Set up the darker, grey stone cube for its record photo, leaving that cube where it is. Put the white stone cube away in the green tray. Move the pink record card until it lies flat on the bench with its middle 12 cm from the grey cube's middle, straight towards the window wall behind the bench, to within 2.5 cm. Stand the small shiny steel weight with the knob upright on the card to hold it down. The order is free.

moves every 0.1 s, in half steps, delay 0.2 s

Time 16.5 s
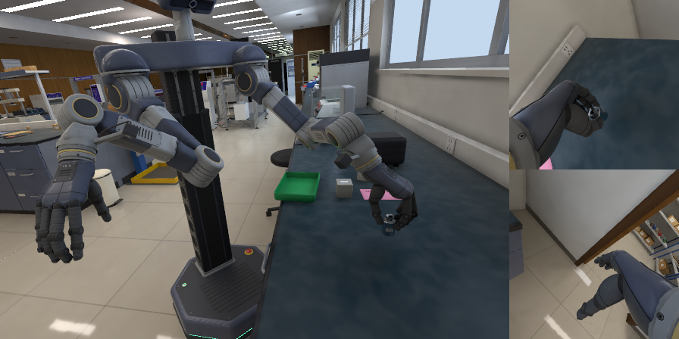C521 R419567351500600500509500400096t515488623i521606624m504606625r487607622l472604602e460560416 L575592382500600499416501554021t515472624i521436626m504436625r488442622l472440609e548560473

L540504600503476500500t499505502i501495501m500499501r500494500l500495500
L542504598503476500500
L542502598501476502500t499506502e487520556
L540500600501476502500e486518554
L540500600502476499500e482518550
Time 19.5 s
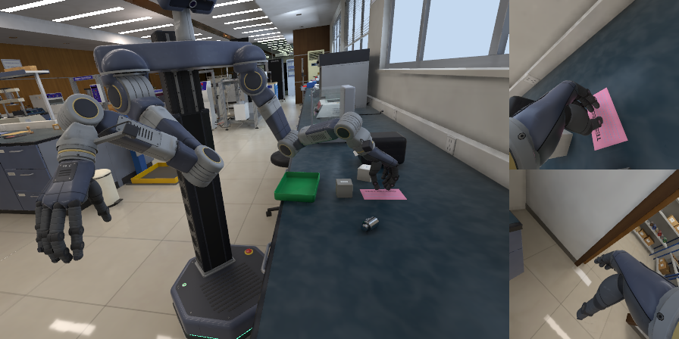C521 R419566351500600500509500400096t515488623i521606624m504606625r487607622l472604602e460560416 L600600439500600500400500509017t515469624i521437625m504437625r488436622l472435609e534575505

Ll501492500
hold
hold
hold
hold
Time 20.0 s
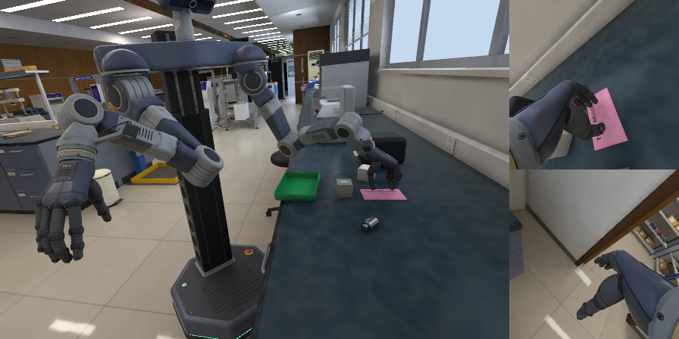C521 R419566351500600500509500400096t515488623i521606624m504606625r487607622l472604602e460560416 L600600439500600500400500509043t515483624i521424625m504424625r487424622l473422609e534575505

Li500499500
Lt500503501i500495501m500498500r500501499
Lt500512502i500488502m501490501r500514494l501506499
Lt500522500i501478501m502480501r501531477l503524491
Lt500524498i502479499m502475500r502533458l506538471
Lt500518497i502486497m502480498r505520456l505529459
Lt500509498i501492498m501489499r502504472l504513465
Lr500500487l501502482
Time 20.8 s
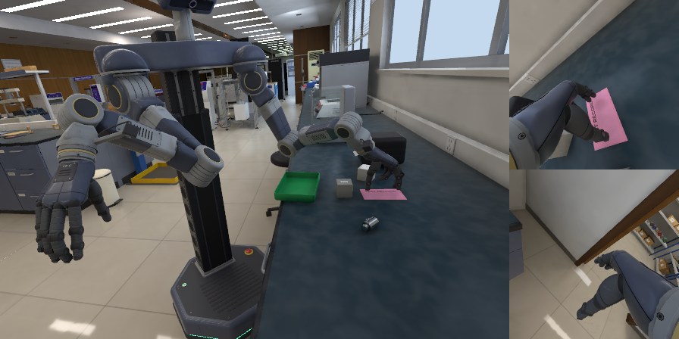C521 R419566351500600500509500400096t515488623i521606624m504606625r487607622l472604602e460560416 L600600439500600500400500509092t515507624i523399626m506400626r490458588l477456590e534575505

Lm500499500r499500495l501501494
L497496500502502499500t500496501i500505501m500504500l501499495
L488482486509510495500t500489501i500515501m500512499
L477468470518518490500t500489501i500514501m500512500r500500499l500499498
L471466459522524486500t500487500i500511500m500512500
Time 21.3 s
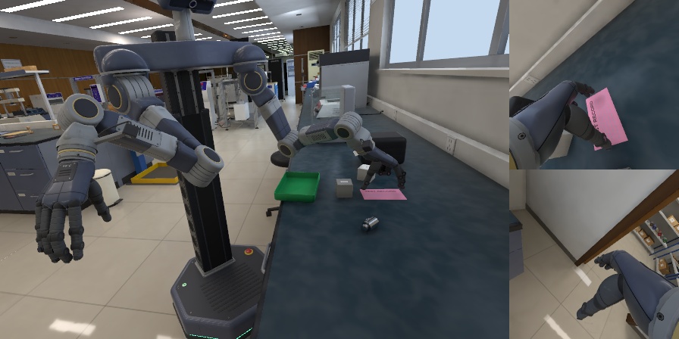C521 R419566351500600500509500400096t515488623i521606624m504606625r487607622l472604602e460560416 L599600439501600502401501510096t515510624i523398625m506396625r490460567l479461561e535575504

L468470456524526485500t500489500i500504500m500511500
L465478456525524486500t500495500i500504500m500505500
L465482456525524486500i500499500m500501500
L464488452524526485500t500493500i500503500m500502500r500500499l500500499e528480468
L463494450522526486500t500498500i500502500r501500500l501500500e525478465
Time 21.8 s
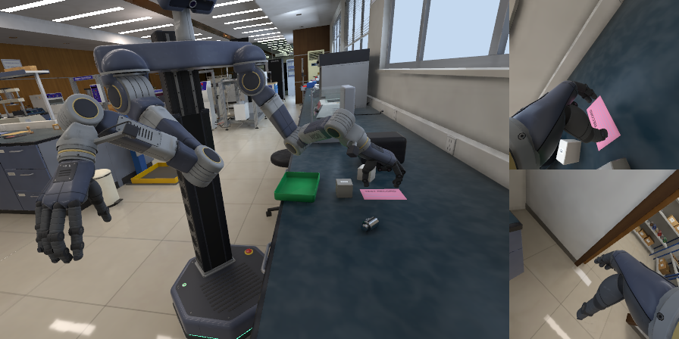C521 R419566351500600500509500400096t515488623i521606624m504606625r487607622l472604602e460560416 L592592428516596522406508533066t515494624i523413626m506413625r490460566l479461560e543571497

L463498450522524486500t500493500i500503500m500504500r500500499l500500499
L461500449524524485500t500502500i500501500m500501500r500500501l500500501
L460500450525524486500
L460500450524526488500
L461502449522526486500
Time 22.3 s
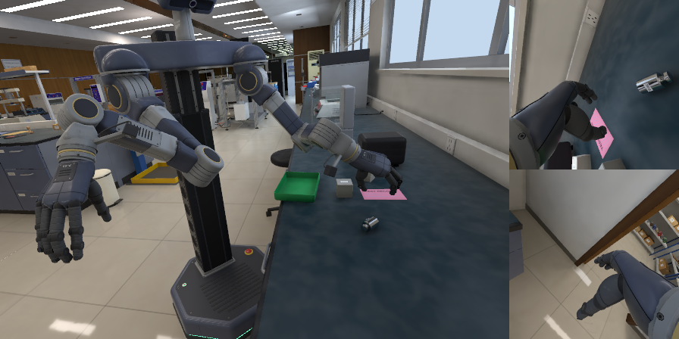C521 R419566351500600500509500400096t515488623i521606624m504606625r487607622l472604602e460560416 L583591414536586537418510556059t515489625i523415626m506415625r490460566l478461560e547565486

L461502449524526485500l500500499
L461500452522524486500e503478448
L461502452522524486500e501478449
L465502456521524487500e495480451
L470500462518520490500
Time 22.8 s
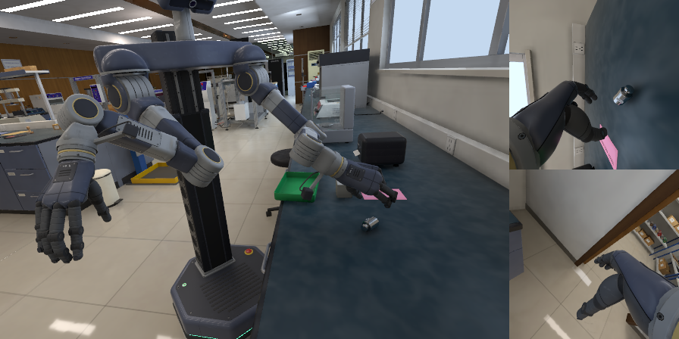C521 R419567351500600500509500400096t515488623i521606624m504606625r487607622l472604602e460560416 L573591400556570544435505575061t515492624i523415626m506415625r490460567l478461559e548560472

L482500479510512494500
hold
hold
hold
hold
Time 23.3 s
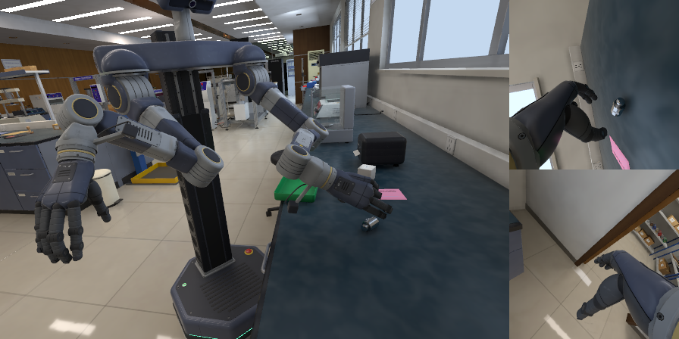C521 R419567351500600500509500400096t515488623i521606624m504606625r487607622l472604602e460560416 L569591393566561544444500583061t515492624i523415626m506415625r490460567l478461559e547558467

hold
hold
L500500503
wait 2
L498498501
L498498501498500501500
L501496504492500515500
L504494505485502526500
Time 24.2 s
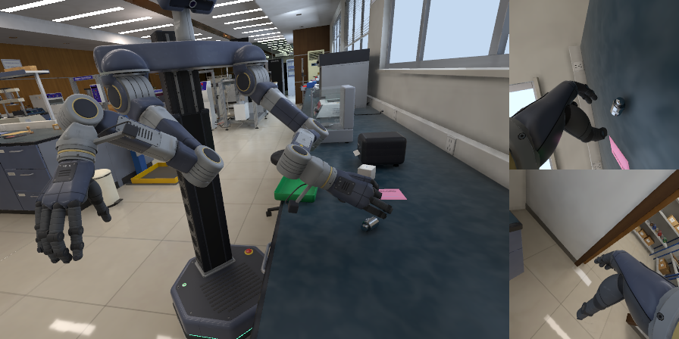C521 R419567351500600500509500400096t515488623i521606624m504606625r487607622l472604602e460560416 L569591394565562544444500583061t515492624i523415626m506415625r490460567l478461559e547558467

L505494506482504531500
L505494506480504533500
L505494506482502534500
L505494506482502534500
L505496506480502533500
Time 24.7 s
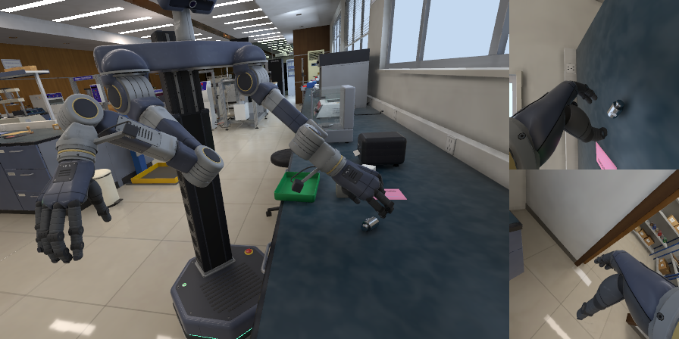C521 R419566351500600500509500400096t515488623i521606624m504606625r487607622l472604602e460560416 L569591394548582532447498585061t515492624i523415626m506415625r490460567l478461559e548561474

L507496508482504531500e503508534
L507496508482504531500e503506531
L505498506480502533500
L505498506482502534500
L507496505482504534500
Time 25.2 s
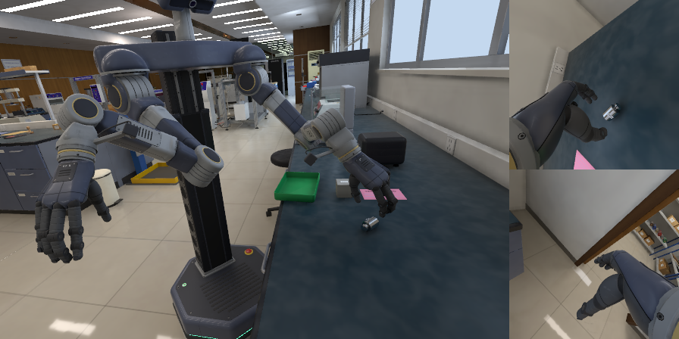C521 R419566351500600500509500400096t515488623i521606624m504606625r487607622l472604602e460560416 L570591395517598514450497587061t515492624i523415626m506415625r490460567l478461559e548565485

L507498505480504533500
L507500508482502531500
L507500508483502533500
L505500506482502534500
L505500506480502533500
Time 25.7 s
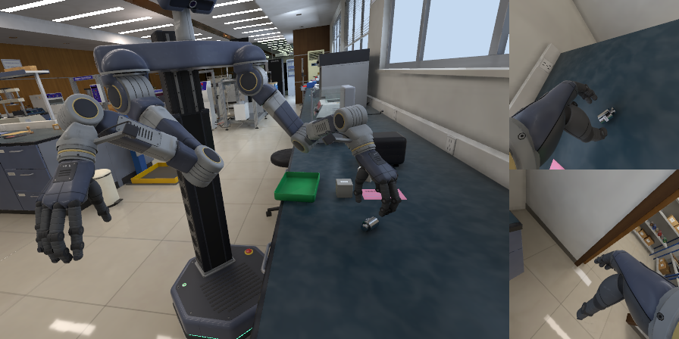C521 R419566351500600500509500400096t515488623i521606624m504606625r487607622l472604602e460560416 L571591396486599497454497589061t515492624i523415626m506415625r490460567l478461559e546567491

L505500506482504531500
L508500506482504531500
L507500505480502533500
L505502506482502534500
L504502505483502530500
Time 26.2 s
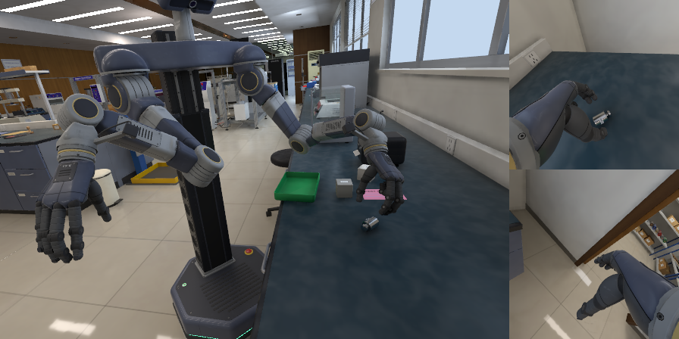C521 R419566351500600500509500400096t515488623i521606624m504606625r487607622l472604602e460560416 L572591396457588480457499590061t515492624i523415626m506415625r490460567l478461559e544569493

L501500504489502518500e504498502
hold
L498498501
hold
hold
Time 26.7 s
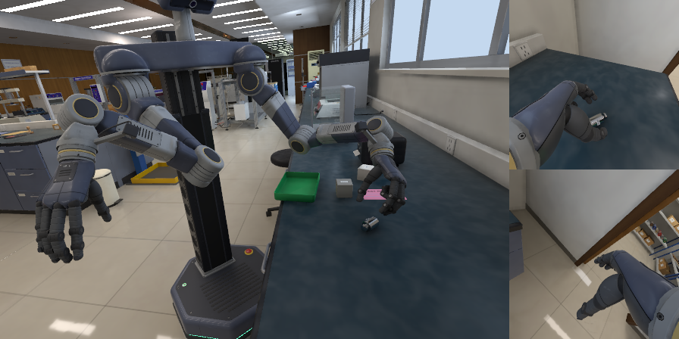C521 R419566351500600500509500400096t515488623i521606624m504606625r487607622l472604602e460560416 L572591396444579474458500591061t515492624i523415626m506415625r490460567l478461559e544569494

hold
L494496500508498488500
L493496498516498473500
L492496497518498466500
L490496495518496466500
L490496495518496466500
L492496497520498467500
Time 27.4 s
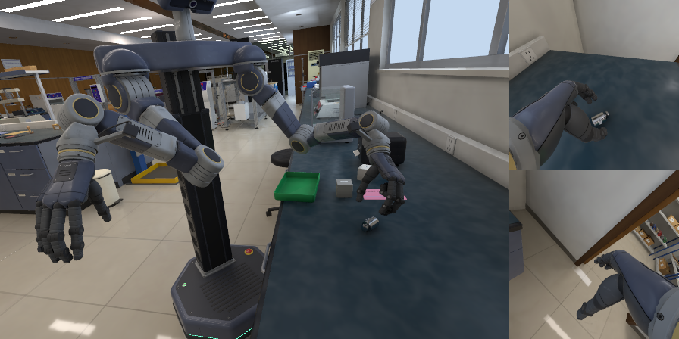C521 R419566351500600500509500400096t515488623i521606624m504606625r487607622l472604602e460560416 L572591396458589482457498590061t515492624i523415626m506415625r490460567l478461559e545569494

L490496498518498469500
L489498496517496467500
L490498495518496466500
L490498495520498467500e514484480
L492498497520498467500e514484480
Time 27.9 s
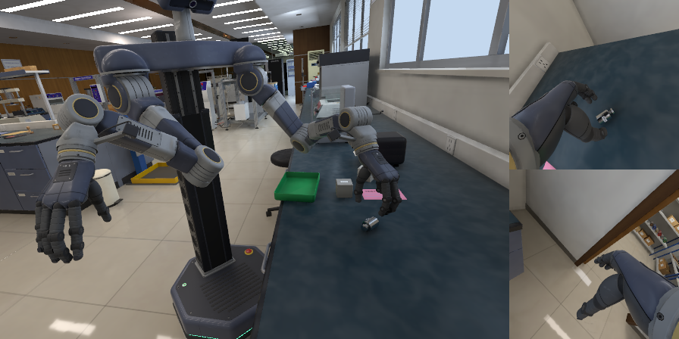C521 R419566351500600500509500400096t515488623i521606624m504606625r487607622l472604602e460560416 L571591395491600499453497588061t515492624i523415626m506415625r490460567l478461559e547567490

L492500497518498466500e510486475
L489500496517498467500
L490500498517496467500
L492502497520496467500
L490502495520498467500
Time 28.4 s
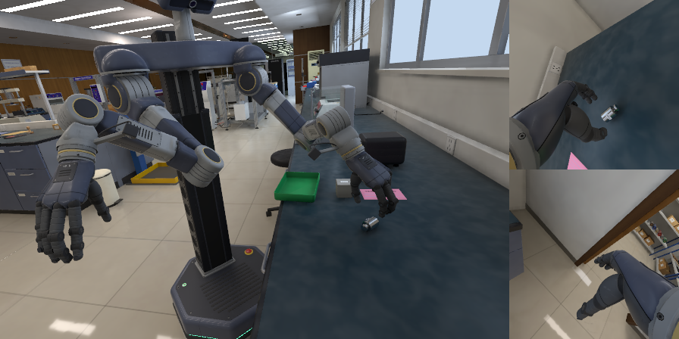C521 R419567351500600500509500400096t515488623i521606624m504606625r487607622l472604602e460560416 L570591395522596516449497586061t515492624i523415626m506415625r490460567l478461559e549564483

L492502497520498467500
L492502497518498466500
L492502497518498466500
L492502497518496469500e497484460
L493502498518496469500e495482460
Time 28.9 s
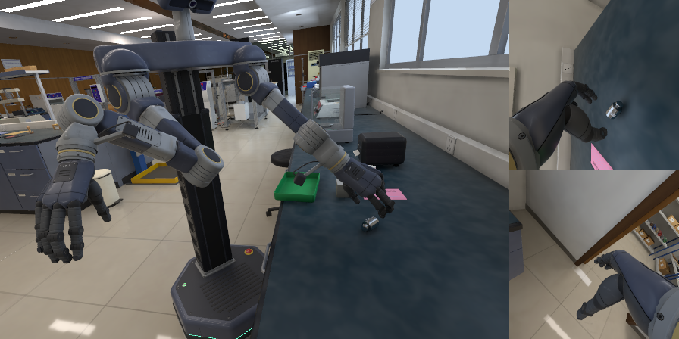C521 R419567351500600500509500400096t515488623i521606624m504606625r487607622l472604602e460560416 L569591394549581533446498584061t515492624i523415626m506415625r490460567l478461559e548560473

L495504497517498470500
L496502498510500481500
hold
hold
L508520506500508500500t500496500i500503500m500504500
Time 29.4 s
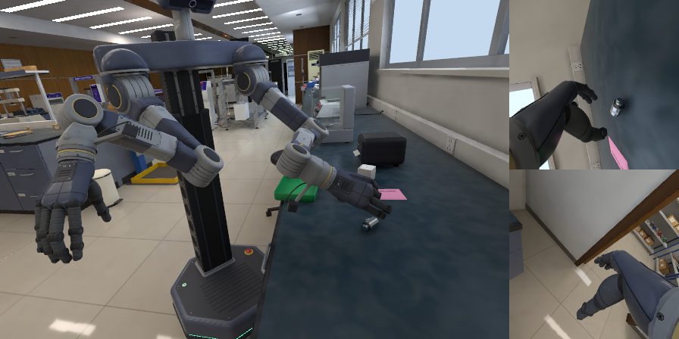C521 R419567351500600500509500400096t515488623i521606624m504606625r487607622l472604602e460560416 L568591393565562544444500583061t515492624i523415626m506415625r490460567l478461559e547558467

L513540510500514500500t500488500i500511500m500512500
L509546508500510500500i500511500m500512500
L501544504t500489500i500512500m500512500
L498536501t500490500i500513500m500512500
L497526500t500490500i500506500m500505500
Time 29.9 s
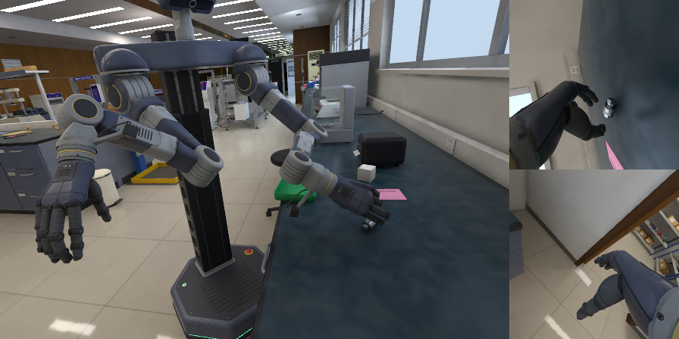C521 R419566351500600500509500400096t515488623i521606624m504606625r487607622l472604602e460560416 L570599394568562539450500587040t515481625i523425626m506426625r490460567l478461559e546561471

L498512501t500496500i500506500m500505500
L500504503t500500499i500503499m500501499
Lt501489497i499509498m500507498r500500498l501500499
Lt503477492i498513495m500511495r500500497l501500497
Lt503472490i498515495m499512495r500500497
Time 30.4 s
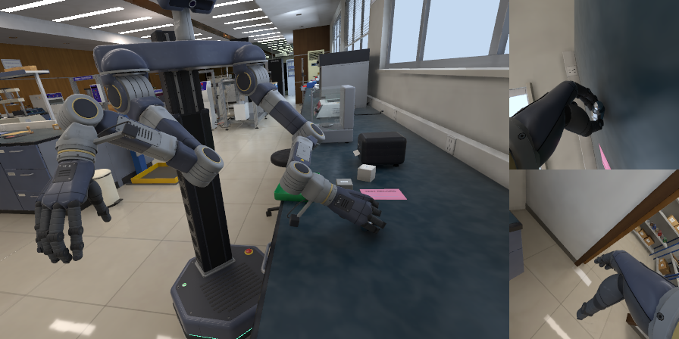C521 R419567351500600500509500400096t515488623i521606624m504606625r487607622l472604602e460560416 L570604394568562539450500587024t515474624i524435626m506436625r490460566l478461559e545562472

Lt503476492i498513496m499509496r500500497l501500497
Lt502482495i499511497m499507498r500500497
Lt502483495i499511497m500507498r500500497l501499498
Lt502485496i499510497m500506498r500500497l500500498
Lt502486496m500505498r500500497l500500498
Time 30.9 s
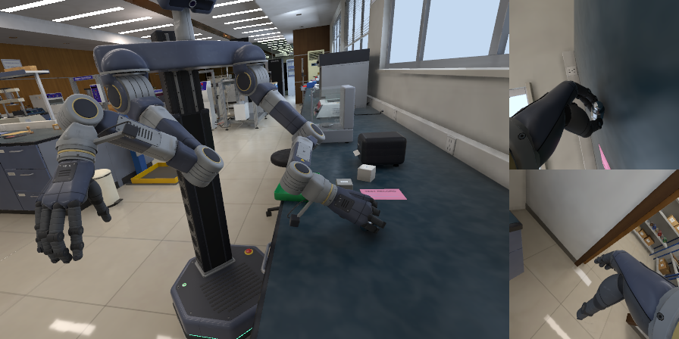C521 R419567351500600500509500400096t515488623i521606624m504606625r487607622l472604602e460560416 L570604394568562539450500587020t514472624i524435626m506437624r490460562l479461555e545562472

Lt502488497i499509498l500500498
Li499508498m500504499r500499498l500499498
hold
Lt502486496i498509497m500505498r500499499l500499499
L498494501t503481494i498511496m500507497r499499499l500499499
L500464503t503476492i498514495m500510496e513488497
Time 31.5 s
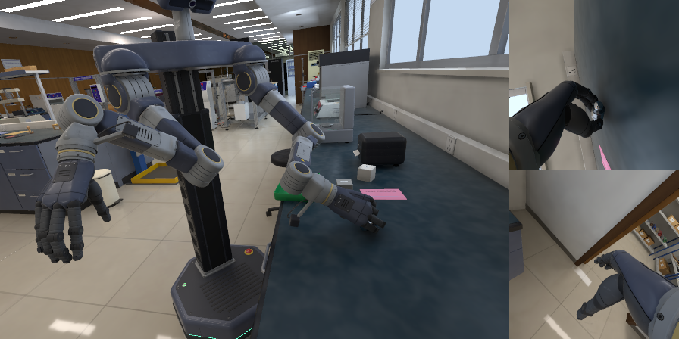C521 R419567351500600500509500400096t515488623i521606624m504606625r487607622l472604602e460560416 L570604394568562539450500587021t515472624i524436626m506437625r491460558l479460552e545562472

L504432505498500501500t503478493i498513496m500508497r499499499e521482500
L511428516489498512500t502474491i498515495m500510496r500498499e525488523
L520442533483496523500t503473490i497516495m499511496
L528464542479494528500t503470489i497518494m499512495
L529484543478494529500t503470488m499513494
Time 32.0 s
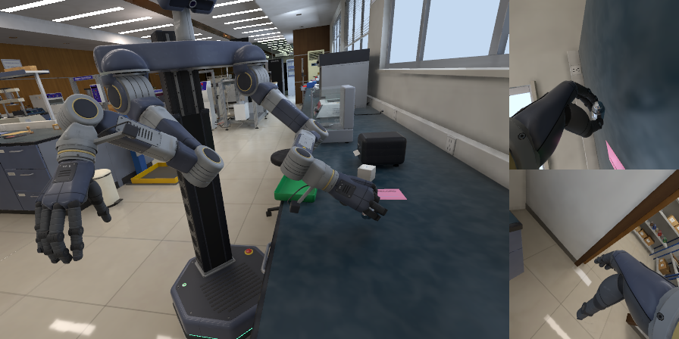C521 R419567351500600500509500400096t515488623i521606624m504606625r487607622l472604602e460560416 L572592397564568537449501586020t515472624i524436625m506438625r490458556l478459551e550560477

L529494543476494531500t503471489m500512495
L529494543476494531500t503473490i498516494m500511495
L529494543478494529500t503475491e489518564
L529494543477496528500i497515495m500510496e488514560
L531494545477496528500t503476492
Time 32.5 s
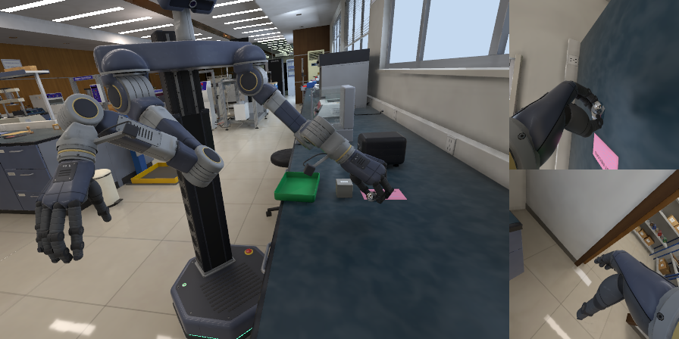C521 R419566351500600500509500400096t515488623i521606624m504606625r487607622l472604602e460560416 L579590408539589522444504583020t515472624i524436626m506438625r490457556l478459551e549566496

L529496543476494531500t503477492i497514495m500509496
L529496543476494531500
L529496543478496529500
L531496545478496529500
L531500545476494531500
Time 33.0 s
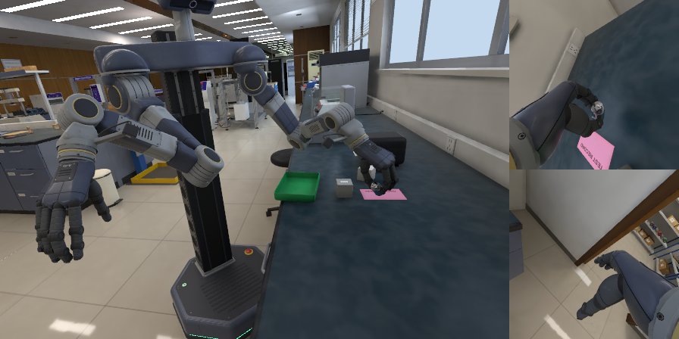C521 R419566351500600500509500400096t515488623i521606624m504606625r487607622l472604602e460560416 L586590418514599504439505579020t515472624i523436626m506438625r490457556l478459551e544569507

L529500543476494531500
L528500542478494529500
L528504542478496529500e496498520
L525508542478496529500e497496518
L525510539478494529500
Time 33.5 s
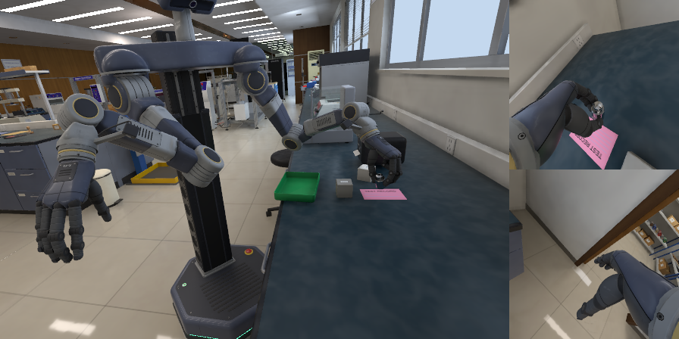C521 R419566351500600500509500400096t515488623i521606624m504606625r487607622l472604602e460560416 L594590430484597480434504575020t515472624i523436626m506438625r490457556l478459551e539571515

L524512537476494531500
L521518534478496529500
L516522528480496525500
L509514516489498515500
L501504504497498505500
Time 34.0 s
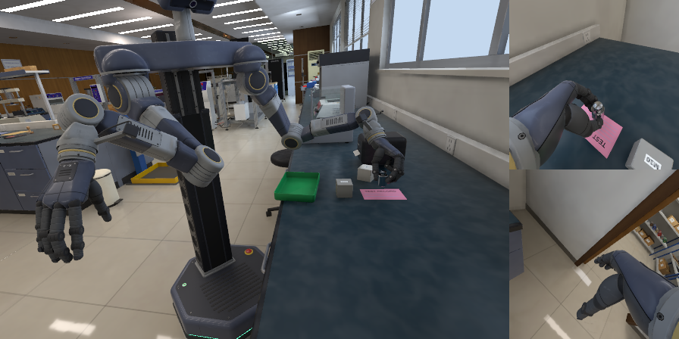C521 R419566351500600500509500400096t515488623i521606624m504606625r487607622l472604602e460560416 L600594439459582460430500572020t515472624i523436626m506438625r490457556l478459551e538571517

L497496500
hold
hold
hold
hold
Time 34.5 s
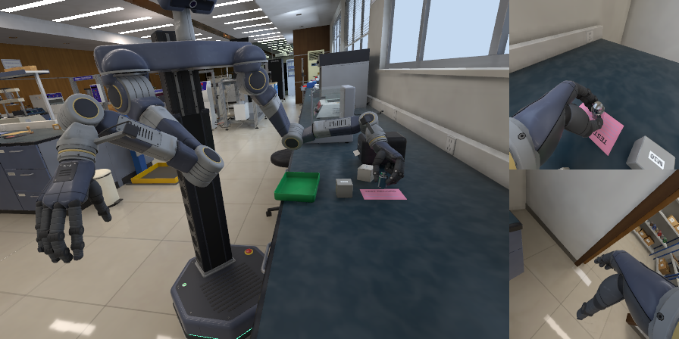C521 R419566351500600500509500400096t515488623i521606624m504606625r487607622l472604602e460560416 L601596440456579456429500571020t515472624i523436626m506438625r490457556l478459551e538571517

L497496500
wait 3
L498518501498502489500
L498538501497502479500
L497538503498500483500
L497526503498498491500
L498512501
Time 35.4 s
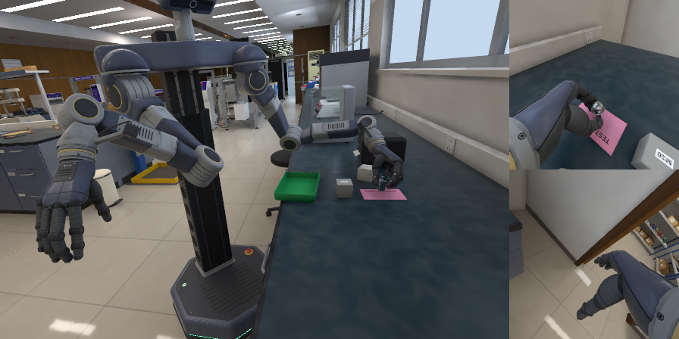C521 R419566351500600500509500400096t515488623i521606624m504606625r487607622l472604602e460560416 L601600440462581456430506571020t515472624i523436626m506438625r490457556l478459551e535573516

hold
hold
hold
L497500500t501488497i499508498m500505498
L497496500t499500500i500500501m500500501
Lt500501500i500498500m500498500
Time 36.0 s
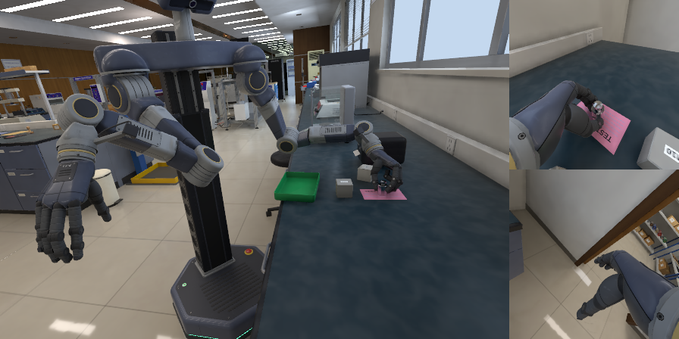C521 R419566351500600500509500400096t515488623i521606624m504606625r487607622l472604602e460560416 L601603440466582455430509571020t516472624i524435626m506438625r490457556l478459551e533574515

Lt500502500i500498500m500497500
Lt500503499i500497499m500496499
Lt500507500i500493500m500492500r500501502l500501501
Lt500511500i500489499m500487500r500502504l500502505
Lr500501503l500501504
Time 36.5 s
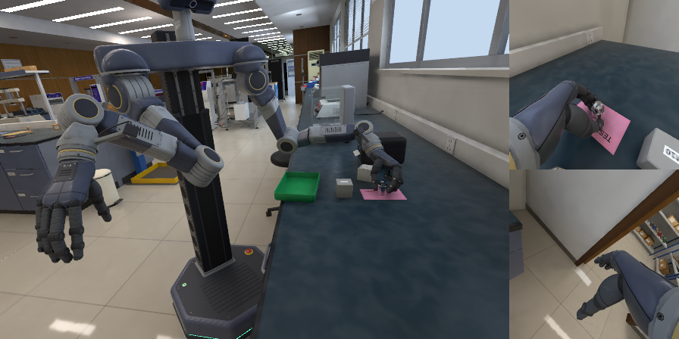C521 R419566351500600500509500400096t515488623i521606624m504606625r487607622l472604602e460560416 L601603440465582455430509571027t515475624i524432626m506434625r490457556l478459551e533574515

Lt500505500r500501506l500501503
Ll501500502
R498496501 L498496501r500501505
R498488501e504484499 L498486501r500500502l500500502e505484506
R497476500e504470499 L498474501r500500502l500500502e505472506
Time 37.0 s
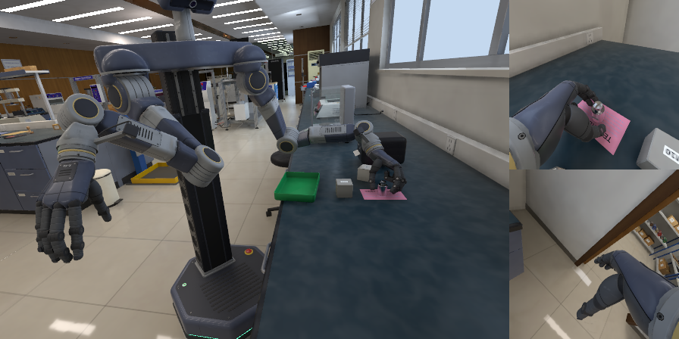C521 R419566351500600500509500400096t515488623i521606624m504606625r487607622l472604602e460560416 L601603440465582455430509571048t515485624i524421625m506422625r490459564l479461556e533574515

R497466500e502462499 L498464501e503462500
R496456501e500458497 L497456500l500500502e503460497
R498446501e501452492 L497446500e504456499
R498452501e500456494 L497448500e503456500
R498460501e499460498 L498456501e503458500
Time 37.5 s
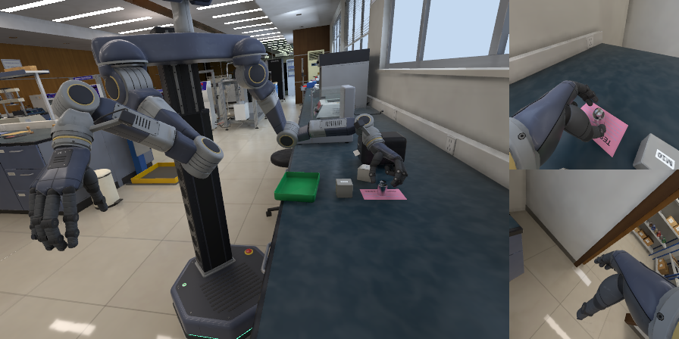C521 R419557351500600500509500400096t515488623i521606624m504606625r487607622l472604602e461550414 L601594440465582455430509571049t515485624i524421625m506422625r490460566l478461559e533565516

R496462501e500460500 L497460500l501500500e502460499
R497458500e500458497 L497458500e502458499
R497458500e499458498 L497456500e502458499
R498462501e500460503 L498460501e502458499
R497462503e500460503 L498460501e502458499
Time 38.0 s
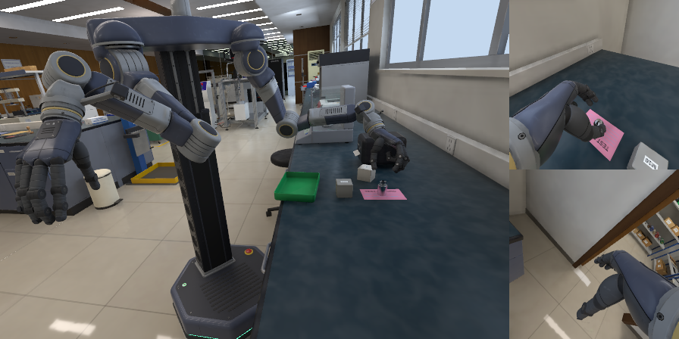C521 R419545351500600500509500400096t515488623i521606624m504606625r487607622l472604602e461538414 L601582440465582455430509571049t515485624i524421625m506422625r490460566l479461559e533553516

R497458503e499458498 L497456500e502458499
R497458500e499458498 L496456501e502458499
R497460500e500458500 L497458503e502458499
R498460501e500460500 L498458501e502458499
R498460501e500460500 L497460500e504458499
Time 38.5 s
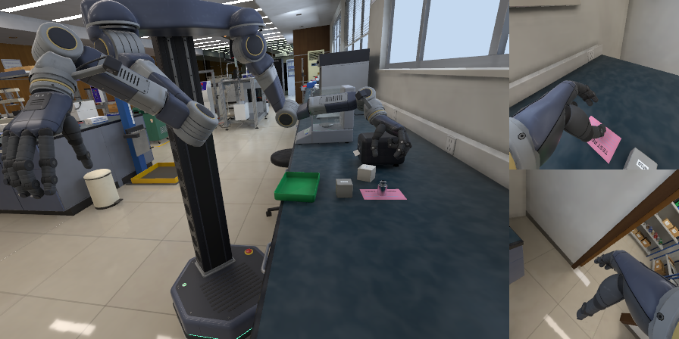C521 R419535351500600500509500400096t515488623i521606624m504606625r487607622l472604602e461529414 L601572440465582455430509571049t515485624i524421625m506422625r490460566l479461559e533544516

R498462501e498462501 L497462500e502458499
R497468500e498464507 L498466501e500460497
R496480501e498474507 L498476501e500468497
Re498488504 Le502484499
R498498501
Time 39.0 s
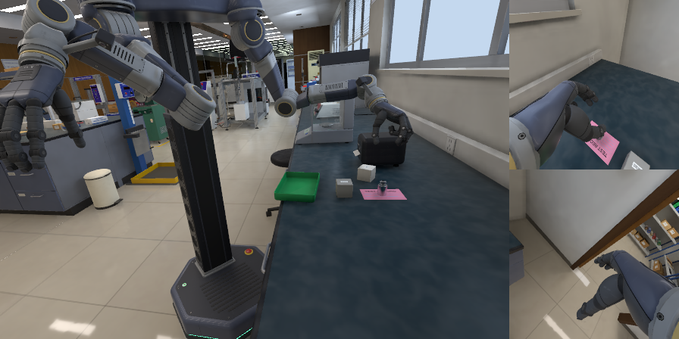C521 R419524351500600500509500400096t515488623i521606624m504606625r487607622l472604602e460518416 L601561440465582455430509571049t515485624i524421625m506422625r490460566l479461559e533532516

hold
hold
hold
L496504511510488499500t500504500i500496500m500495500
L496512520520476502500t500513500i500487500m500487500
